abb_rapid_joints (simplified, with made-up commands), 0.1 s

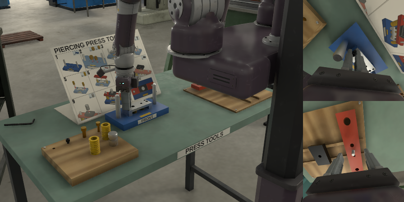R joints 29 64 25 67 1 24 64, 451 -406 43, 0 0 -100, 100 -7 0, 64. L joints -14 60 31 69 0 20 -128, 468 85 36, 0 0 -100, 61 -79 0, 12. Torso joints 885. Base. Camera -466 813 594, 67 -61 -42, -68 -73 -2
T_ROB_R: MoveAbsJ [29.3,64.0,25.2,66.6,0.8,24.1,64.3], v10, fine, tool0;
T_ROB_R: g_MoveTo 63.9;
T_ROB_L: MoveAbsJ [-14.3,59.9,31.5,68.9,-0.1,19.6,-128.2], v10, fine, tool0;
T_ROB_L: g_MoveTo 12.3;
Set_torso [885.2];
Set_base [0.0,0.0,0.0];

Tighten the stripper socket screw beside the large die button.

T_ROB_L: MoveAbsJ [-14.4,59.9,31.5,68.8,-0.3,19.8,-154.5], v10, fine, tool0;
T_ROB_L: g_MoveTo 0.0;
Set_base [0.1,0.0,0.0];
